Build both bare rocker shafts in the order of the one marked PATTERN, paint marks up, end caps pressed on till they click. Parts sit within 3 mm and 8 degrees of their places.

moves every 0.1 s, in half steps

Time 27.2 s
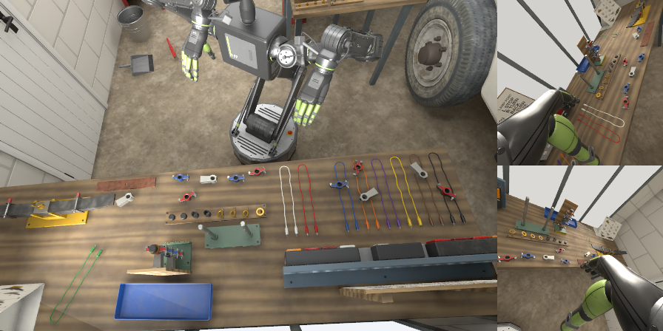C564 R439683439500600500445501417096t515488623i521606624m504606625r487607622l472604602e392652507 L527686389500600501556499583096t515512623i521394624m504394625r487393622l472396602e586683447

R499498501 L499498501
R499494501 L499492501
R499482501e501482499 L499480501e500484500
R497466503e501464499 L497466503e501470499
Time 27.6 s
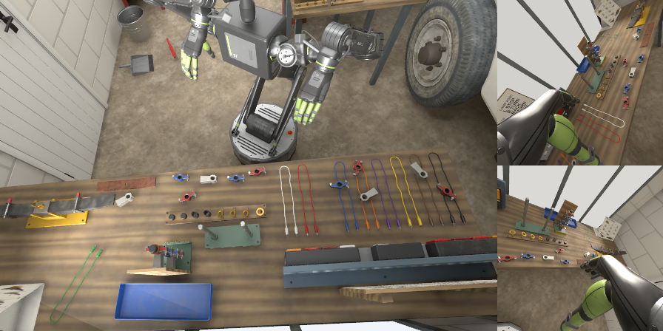C564 R439680439500600500445501417096t515488623i521606624m504606625r487607622l472604602e393650507 L527683389500600501556499583096t515512623i521394624m504394625r487393622l472396602e586681447

R497454503e501456499 L497454503e500458500
R499446501e506456500 L499446501e497450503
R499450501e504456499 L499448501e499454501
R500456503e501458499 L497456503e500460497
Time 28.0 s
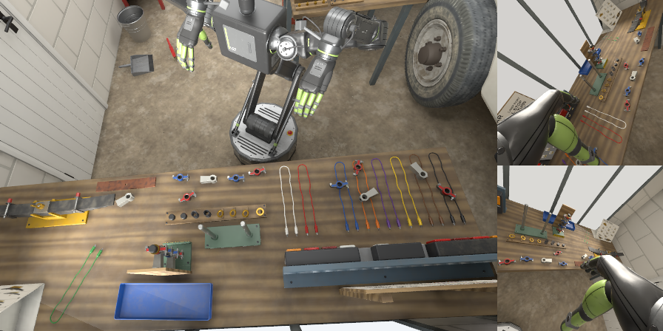C564 R439669439500600500445501417096t515488623i521606624m504606625r487607622l472604602e393640507 L527672389500600501556499583096t515512623i521394624m504394625r487393622l472396602e586670448

R499460501e501460499 L499458501e501464499
R499460501e501460499 L499458501e500462500
R497458503e501460499 L497458503e500462500
R497464503e499462499 L497464503e503468497
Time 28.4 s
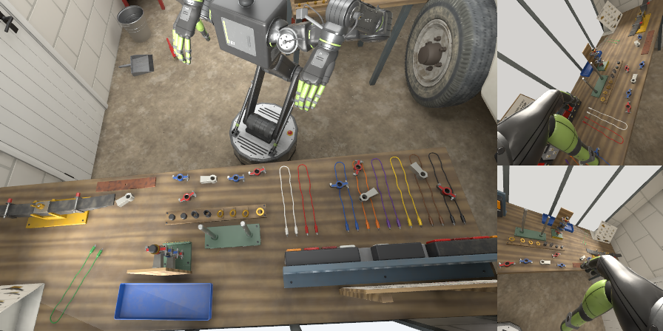C564 R438660439500600500445501417096t515488623i521606624m504606625r487607622l472604602e393632507 L527664389500600501556499583096t515512623i521394624m504394625r487393622l472396602e586662447

R497478503e497468497 L499478504e506482494
hold
R500500503
hold
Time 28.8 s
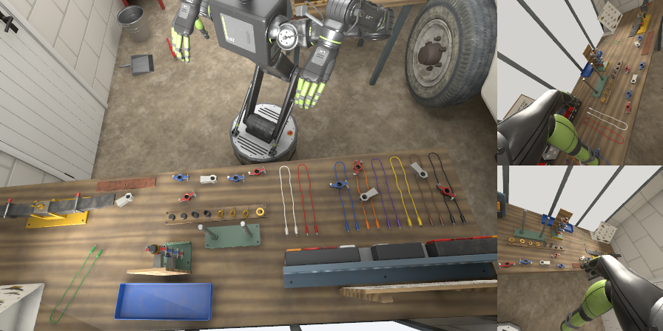C564 R438659439500600501445501417096t515488623i521606624m504606625r487607622l472604602e392628507 L527663389500600501556499583096t515512623i521394624m504394625r487393622l472396602e586659447

hold
hold
Rm500499500 L499496501
Ri498500500m500485500r500492501l500499501
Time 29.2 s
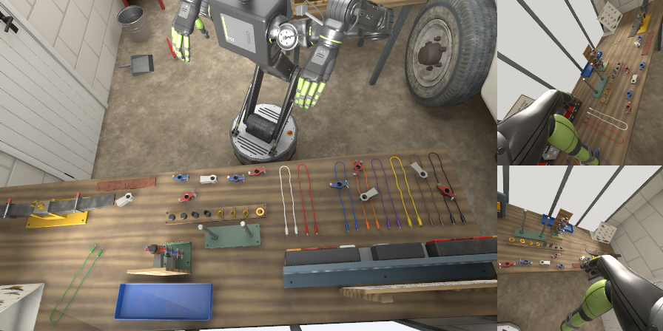C564 R438659439500600500445501417096t515488623i521606624m504605625r487606622l472604602e392628507 L527662389500600501556499583096t515512623i521394624m504394625r487393622l472396602e586659447

Ri496500500m500453485r500462496l502480507
Ri495500500m501445465r502437471l505448498
Rm502459453r502447450l507438471
Ri498500500m502483465r502474452l505459452
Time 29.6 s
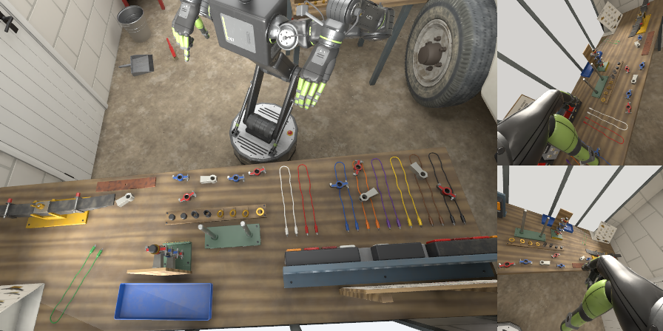C564 R438659439500600500445501417072t515488623i516604624m505546584r489541583l478542588e392628507 L527662389500600501556499583096t515512623i521394624m504394625r487393622l472396602e586659447

Rr501496473l502487464
Rm501499495l500500483
hold
R500498503r500500499l500501497
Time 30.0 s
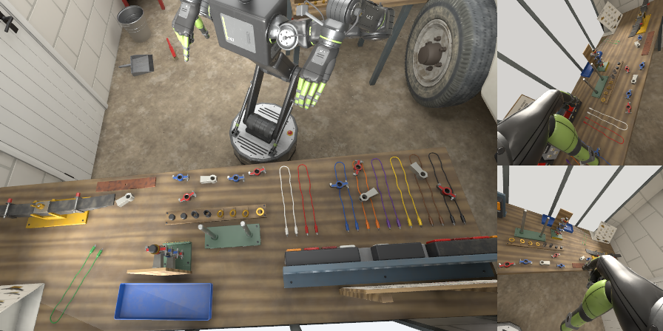C564 R438659439500600500445501417072t515488623i515605624m507544575r490540567l478538561e392628507 L527662389500600501556499583096t515512623i521394624m504394625r487393622l472396602e586659447

R503500503499500496500l501501499
R510504501499500490500l501501499
R516506498498502482500
R523508497498504473500e493506499
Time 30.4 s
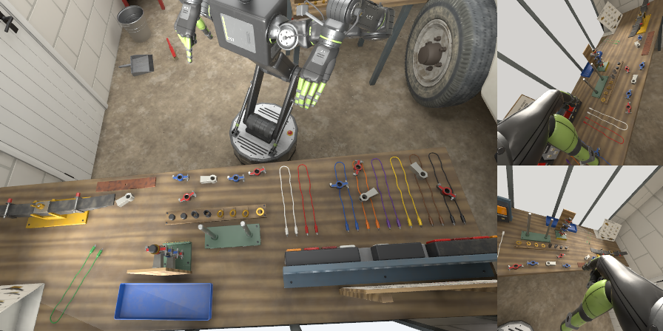C564 R442660438511599499444505417072t515488623i515606624m507544575r490540566l479539560e391629506 L527662389500600501556499583096t515512623i521394624m504394625r487393622l472396602e586659447

R533510498498504465500e490506501
R541508498497506458500e486510500
R547506498500510449500e482516496
R552502501504512442500e479518496
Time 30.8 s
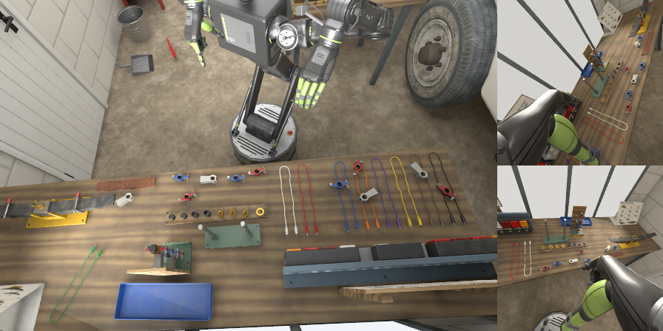C564 R453662437544590498444525421072t515488623i515606624m507544575r490540566l479539560e388631506 L527662389500600501556499583096t515512623i521394624m504394625r487393622l472396602e586659447

R557494502505516435500e476520496
R558484504509520428500e475522497
R557474502516522421500e472526497
R552460504523526414500e469528497
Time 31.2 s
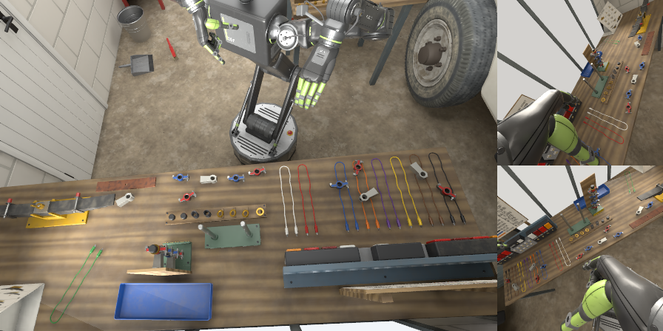C564 R468656437585553494457561434072t515488623i515606624m507544575r490540566l479539560e382636506 L527662389500600501556499583096t515512623i521394624m504394625r487393622l472396602e586659447

R545448502530530409500e467530499
R533438498536532404500e467534502
R517428494544534401500e467536502
R497422489553534395500e466538503
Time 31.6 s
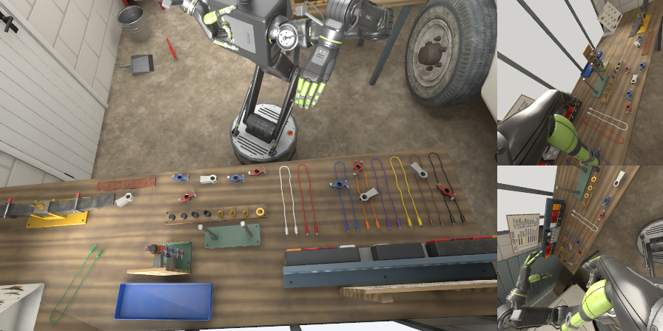C564 R474640435596488475503594465072t515488623i515606624m507544575r490540566l479539560e375643506 L527662389500600501556499583096t515512623i521394624m504394625r487393622l472396602e586659447

R477420480558532392500e466540503
R455426472568530388500e466544503
R435436464573528386500
R413448457574526385500
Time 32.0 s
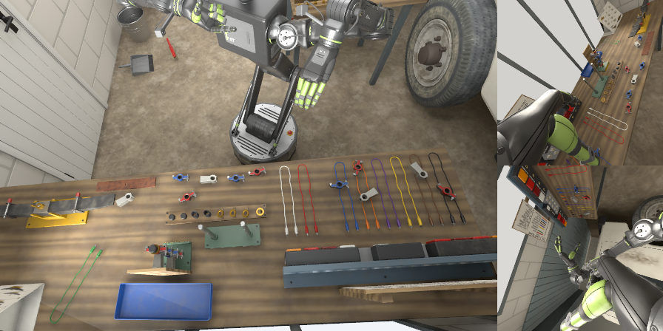C564 R462623426553445436574568502072t515488623i515606624m507544575r490540566l479539560e368651508 L527662389500600501556499583096t515512623i521394624m504394625r487393622l472396602e586659447

R398468453575524383500
R385490451575522381500
R379514454573520381500
R374536457570520381500e475546514
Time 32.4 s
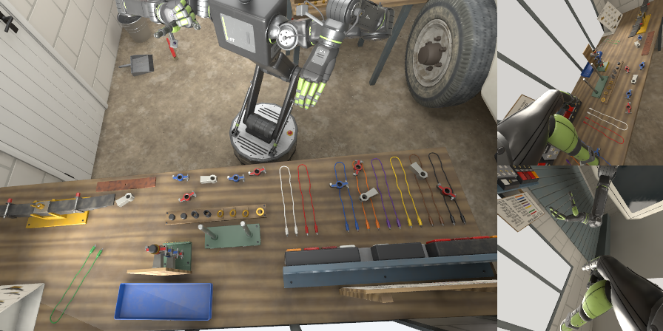C564 R434624413497471404598480503072t515488623i515606624m507544575r490540566l479539560e361661511 L527662389500600501556499583096t515512623i521394624m504394625r487393622l472396602e586659447

R374556463565520382500e478542517
R375574473561524381500e479540519
R384592484557528385500e480538520
R394604497551530391500e483538520
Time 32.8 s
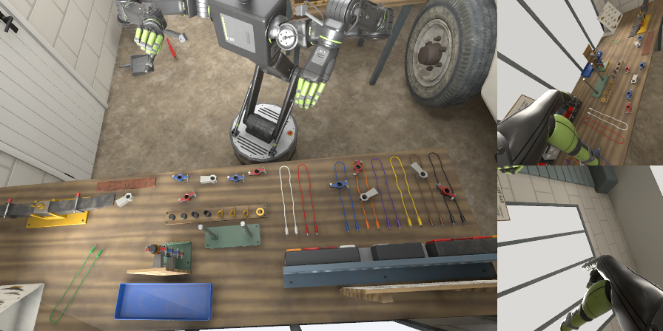C564 R407644407480531407546419463072t515488623i515606624m507544575r490540566l479539560e357670515 L527662389500600501556499583096t515512623i521394624m504394625r487393622l472396602e586659447

R405610508546534396500e486534520
R414614519543538402500e489528520
R425614530540540411500e490528518
R438610537536542420500e490526518
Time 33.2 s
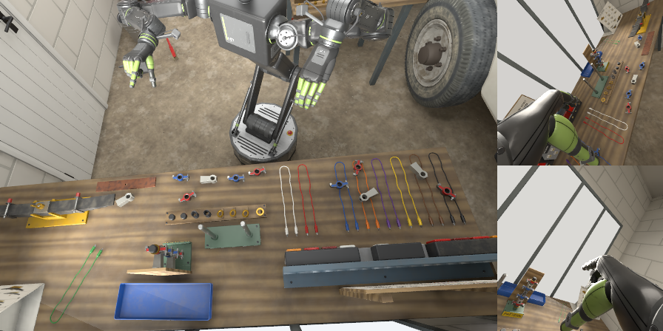C564 R390671412493569428471429435072t515488623i515606624m507544575r490540566l479539560e353678520 L527662389500600501556499583096t515512623i521394624m504394625r487393622l472396602e586659447

R447604546535542430500e493520518
R455598551532542439500
R462586553528542449500
R471578553525540455500
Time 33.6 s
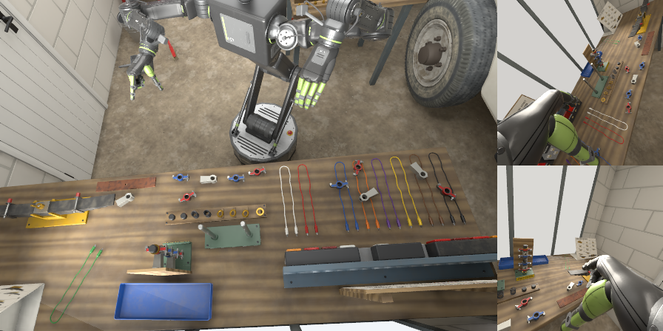C564 R381693423508583445427468440072t515488623i515606624m507544575r490540566l479539560e352683525 L527662389500600501556499583096t515512623i521394624m504394625r487393622l472396602e586659447

R478566551522536463500
R482556550521532470500
R486546545518528476500
R489534537514524483500
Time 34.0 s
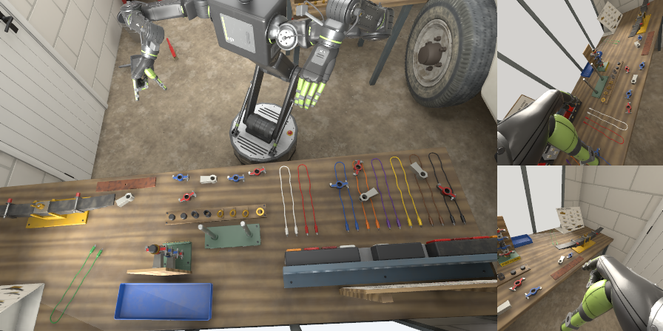C564 R377705433515588455410493457072t515488623i515606624m507544575r490540566l479539560e351686528 L527662389500600501556499583096t515512623i521394624m504394625r487393622l472396602e586659447

R492526528511518489500
R496516518508510491500
R499506513504504496500
hold
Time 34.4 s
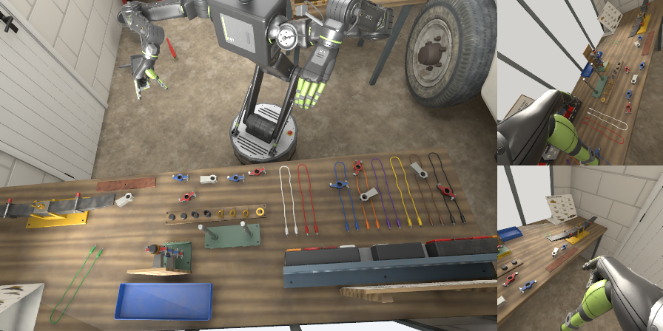C564 R377709437517589458407500463072t515488623i515606624m507544575r490540566l479539560e351687529 L527662389500600501556499583096t515512623i521394624m504394625r487393622l472396602e586659447

hold
R499498501500500500500
hold
R500498503
Li498500500m500513500r500505501
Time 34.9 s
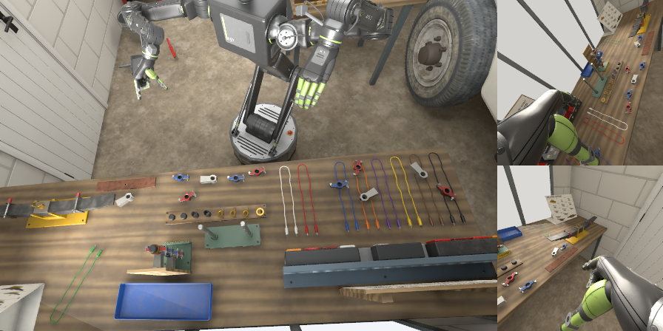C564 R377709437517589458407500463072t515488623i515606624m507544575r490540566l479539560e351687529 L527662389500600501556499583096t515512623i521394624m504394625r487393622l472396602e586659447

Li496500500m500539491r500528499l501515506
Li495500500m501556468r501560478l505546502
Lm502546454r502558452l507563477
Li498500500m502522460r504533448l506546454
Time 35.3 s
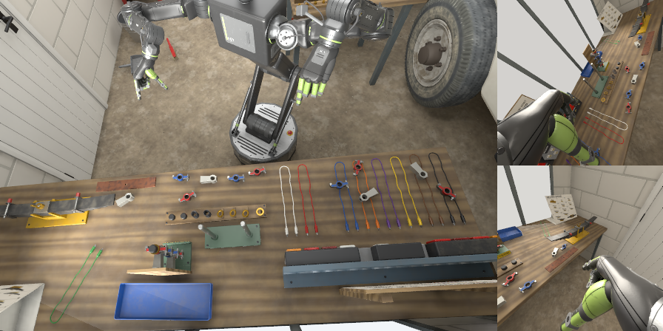C564 R377709437517589458407500463072t515488623i515606624m507544575r490540566l479539560e351687529 L527662389500600501556499583072t515512623i516396624m505454587r490458587l477455593e586659447

R500498503 Lr502507467l503517460
Ll501500479
Lr500500498
Lr500500499l501500497
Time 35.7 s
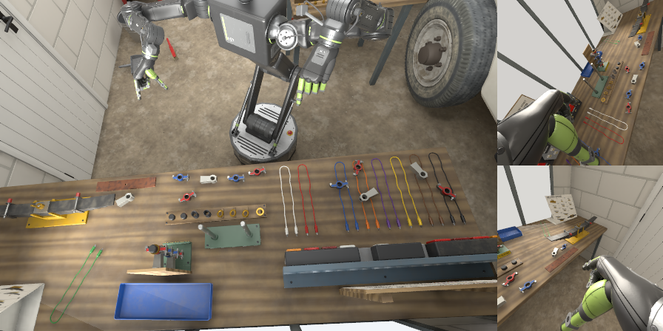C564 R377709437517589458407500463072t515488623i515606624m507544575r490540566l479539560e351687528 L527662389500600501556499583072t515512623i515395624m506456574r490460567l479461561e586659447

L501502501501498501500
L504512499503494503500
L507524493506488506500l500500499
L508534486509482508500
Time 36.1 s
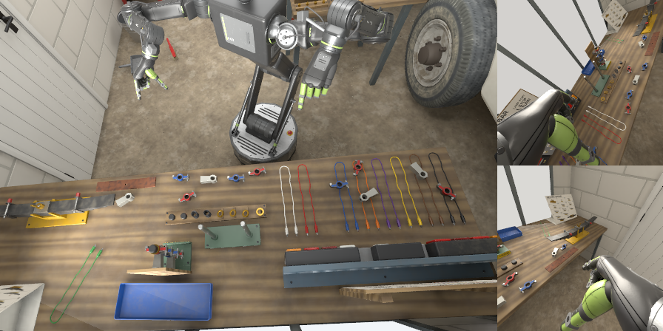C564 R377709437517589458407500463072t515488623i515606624m507544575r490540566l479539560e351687528 L528666387497600504550498587072t515512623i515394624m506456574r490460566l479461560e587662446

L508546480511478511500e508538489
L503556477513476513500e507544484
L494566477516474515500e503552477
L481572476517472514500e497558469
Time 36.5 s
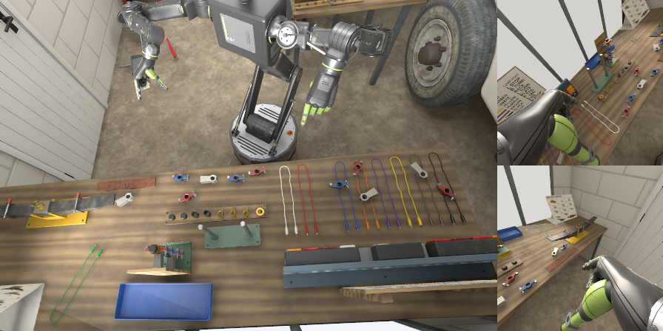C564 R377709437517589458407500463072t515488623i515606624m507544575r490540566l479539560e351687528 L527680382485598514533492594072t515512623i515394624m506456574r490460566l479461560e588672442

L469576475517472514500e491562463
L452578478516474513500e484562456
L435576481516474513500
L416572485514476511500
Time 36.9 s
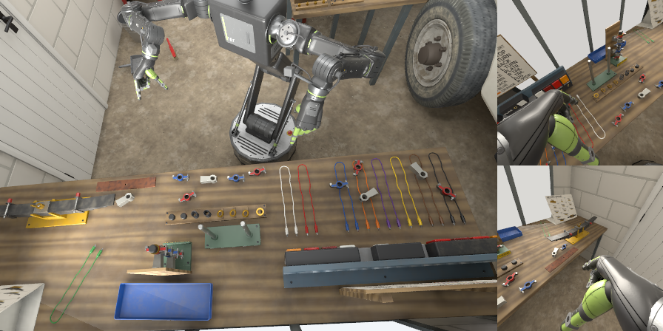C564 R377709437517589458407500463072t515488623i515606624m507544575r490540566l479539560e351687528 L515697377471593521515482597072t515512623i515394624m506456574r490460566l479461560e585686433

L404562492510480510500e453556440
L392550498504482507500e454520449
L384538507501486507500e443512447
L380530517497488506500e434516444
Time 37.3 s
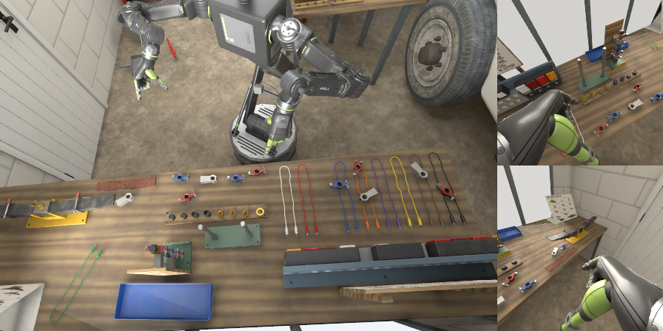C564 R377709437517589458407500463072t515488623i515606624m507544575r490540566l479539560e351687529 L490708376464591521504479598072t515512623i515394624m506456574r490460566l479461560e573695420

L386520522494490506500e430506448
L389510528492492506500e429496453
L397504531489492506500e432490458
L407498535486494506500e436480465
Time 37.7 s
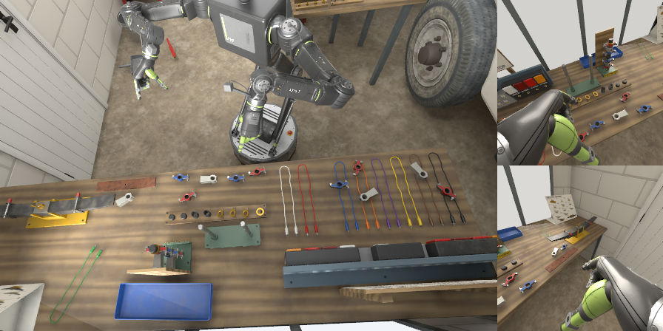C564 R376709437517589458407500463072t515488623i515606624m507544575r490540566l479539560e351687529 L466711381460591511498487599072t515512623i515394624m506456574r490460566l479461560e558694409

L417494536486496506500e442476471
L430490535486498506500e447474476
L445494530487500504500e453482482
L458494526490500504500e463482489
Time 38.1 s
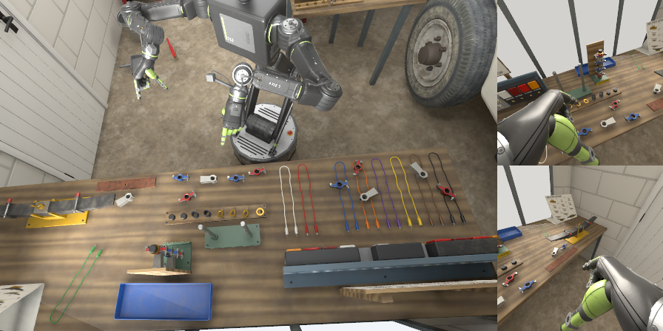C564 R376709437517589458407500463072t515488623i515606624m507544575r490540566l479539560e351687529 L451709388456590502497497600072t515512623i515394624m506456574r490460566l479461560e546689404

L469494520493500504500e474486492
L482496513494500503500e482488496
L493496507
hold
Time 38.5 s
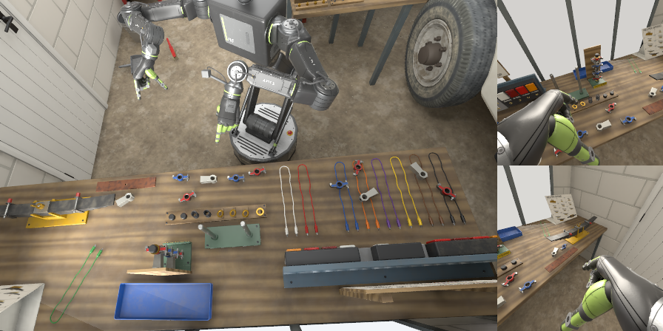C564 R376709437517589458407500463072t515488623i515606624m507544575r490540566l479539560e351687529 L447709390455589499497500600072t515512623i515394624m506456574r490460566l479461560e542687403

hold
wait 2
L500498503
B501501502
B504506511
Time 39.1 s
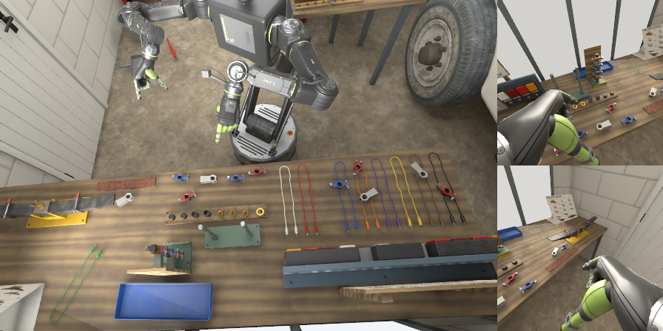C564 R377709436517589458407500463072t515488623i515606624m507544575r490540566l479539560e351687528 L448708390455589498497500600072t515512623i515394624m506456574r490460566l479461560e542687403

B509513524
B514520537
B519526548
B522531558
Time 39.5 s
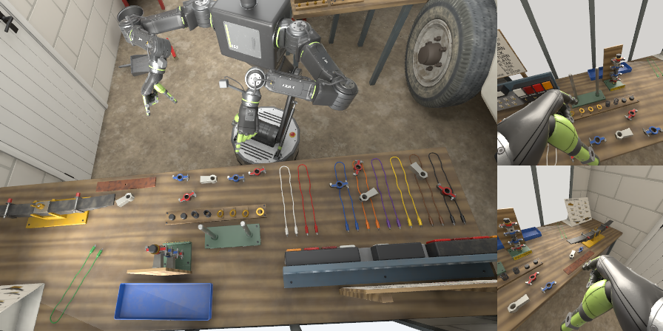C564 R392709413522589460413500451072t515488623i515606624m507544575r490540566l479539560e354687505 L469709375455589493484500599072t515512623i515394624m506456574r490460566l479461560e558687401

B524535566
B526538571
B527540574
B526540574
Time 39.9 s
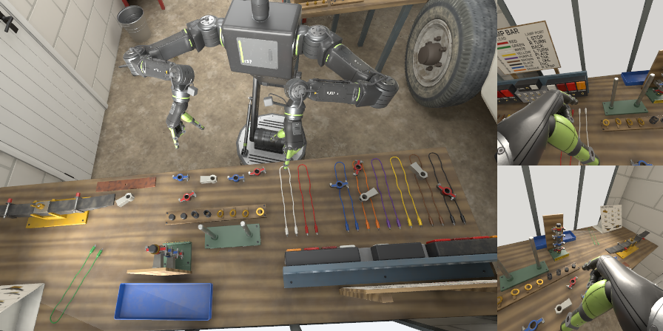C564 R426709377530589466425500433072t515488623i515606624m507544575r490540566l479539560e368687460 L509709357458589483463500593072t515512623i515394624m506456574r490460566l479461560e589687402

B525539571
B524536567
B522532561
B519527551
